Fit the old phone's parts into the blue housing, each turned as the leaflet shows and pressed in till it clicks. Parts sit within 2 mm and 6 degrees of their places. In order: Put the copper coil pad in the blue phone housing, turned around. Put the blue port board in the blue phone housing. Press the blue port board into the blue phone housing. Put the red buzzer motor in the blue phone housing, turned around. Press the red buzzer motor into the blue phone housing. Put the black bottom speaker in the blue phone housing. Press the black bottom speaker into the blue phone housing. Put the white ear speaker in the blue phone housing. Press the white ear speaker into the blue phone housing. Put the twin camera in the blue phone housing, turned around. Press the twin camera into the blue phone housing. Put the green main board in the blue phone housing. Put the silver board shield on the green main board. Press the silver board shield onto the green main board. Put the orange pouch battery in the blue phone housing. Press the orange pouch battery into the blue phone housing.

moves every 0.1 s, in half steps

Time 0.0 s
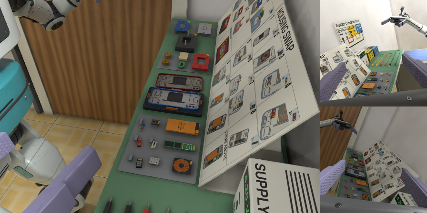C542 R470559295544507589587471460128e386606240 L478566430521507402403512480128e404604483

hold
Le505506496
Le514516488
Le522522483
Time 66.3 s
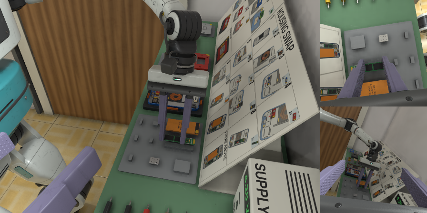C542 R470559294544507589587471460128e386606240 L509627357493594468402500521039e480557445

L495482586
L495490593
L494496595
L493502592
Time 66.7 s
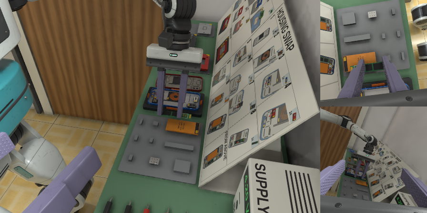C542 R470559295544507589587471460128e386606240 L508624376493594467402501521039e472556462

L494508583e459496555
L495512565e468498541
L497514540
L498518518
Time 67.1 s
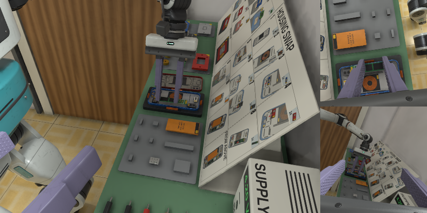C542 R470559295544507589587471460128e386606240 L507626391493594467402500521039e465557471

L500516507
hold
hold
hold
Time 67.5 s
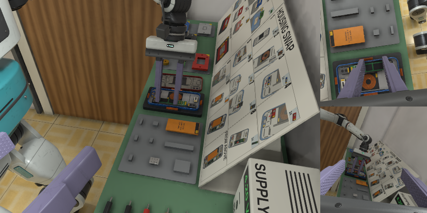C542 R470559295544507589587471460128e386606240 L507628392493594467402500521039e464557471

L499502497
L499504497500498500500
hold
L500504500500500500504
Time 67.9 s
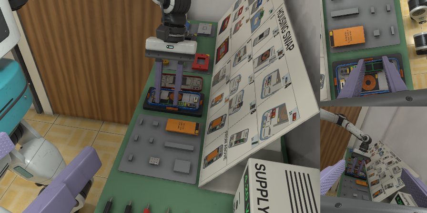C542 R470559295544507589587471460128e386606240 L507629391493594467402500520039e464558471

hold
hold
hold
hold
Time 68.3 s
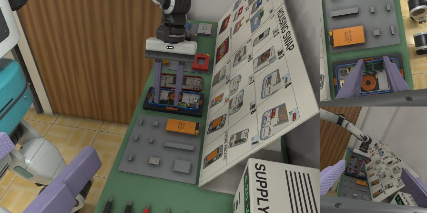C542 R470559295544507589587471460128e386606240 L507629391493594467402500521043e465558471

hold
hold
L500496500
L500490500500500500480
hold
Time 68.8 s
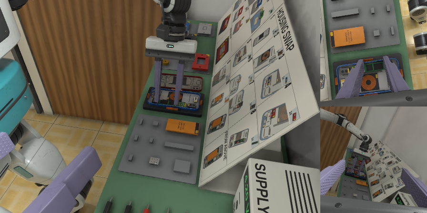C542 R470559295544507589587471460128e386606240 L507628391493594467402500521043e465557471

hold
hold
hold
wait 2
L498506499
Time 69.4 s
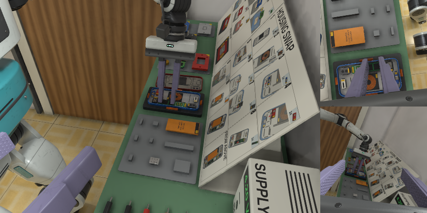C542 R470559295544507589587471460128e386606240 L507628391493594467402500521023e464557471

L497510501
L497514501
L500514500
hold
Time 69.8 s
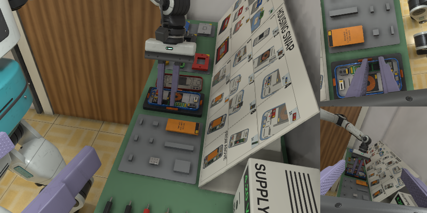C542 R470559295544507589587471460128e386606240 L507630391493594467402500521023e464558471

L500508500
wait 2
L499492497
L499476490500500500510
L493464461
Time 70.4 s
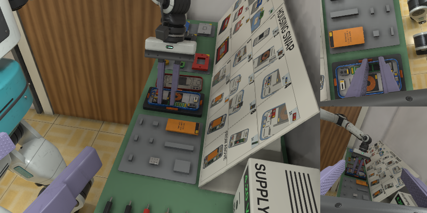C542 R470559295544507589587471460128e386606240 L507628390493594467402500521023e465558471

L486466431
L485476409
L485486402e542486439
Re500500500 L483492401e540484431
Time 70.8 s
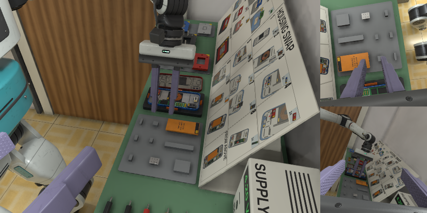C542 R470559295544507589587471460128e385606240 L504622373493594468402500521033e472555460

L482496402
L483500401
L485500402
L486508412
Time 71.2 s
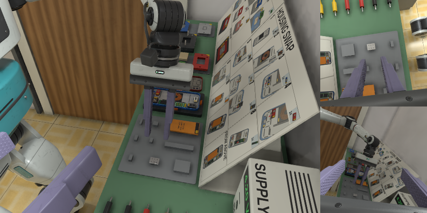C542 R470559295544507589587471460128e386606240 L500622351493594468402500521033e480553444

L488512427
L493520458
L497524486
L501518498
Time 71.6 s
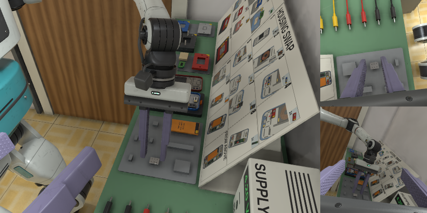C542 R470559295544507589587471460128e386606240 L498626341493594468402500521033e482555435

L500506500
hold
hold
L502508501
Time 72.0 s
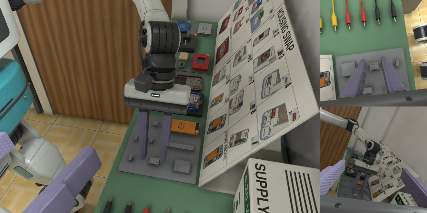C542 R470559295544507589587471460128e386606240 L498627341493594467402500521033e482556435

L502516501
L500520500
L500516500
L500512500
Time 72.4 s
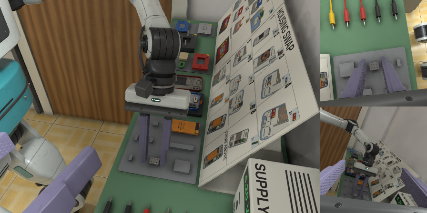C542 R470559295544507589587471460128e386606240 L498630341493594468402500521033e483558435

L500506500
hold
L500500500500500500489
hold
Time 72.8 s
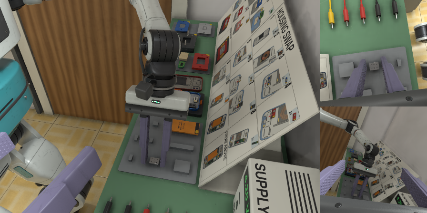C542 R470559295544507589587471460128e386606240 L498631341493594467402500521033e483558435

hold
hold
L500500500500500500496
hold
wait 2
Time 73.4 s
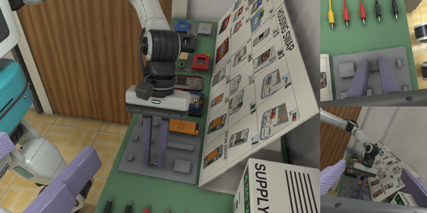C542 R470559295544507589587471460128e386606240 L498631341493594467402500521021e483558435

L501488505
L505476515
L515472540
L526478569e484488556
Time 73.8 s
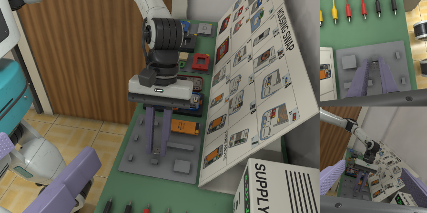C542 R470559295544507589587471460128e386606240 L501626347494594467402501521021e482556439

L531484587e480492563
L534490591e475498567
L533494593e473502563
L533498593e473500556
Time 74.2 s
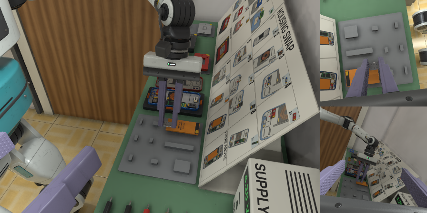C542 R470559295544507589587471460128e385606241 L508624367493594467402500521021e476555453

L534502594
L534502591
L530508582
L524512568
